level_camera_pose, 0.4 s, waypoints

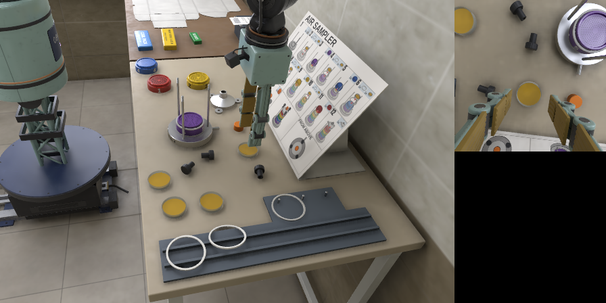R 97 551 715, -2 100 1, -24 -2 97, 68. Base. Camera 632, 4 66 75, 100 -7 0
R524638429498600501476498597068 B500500500

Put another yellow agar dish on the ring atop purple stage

R525651429500600500476500597068
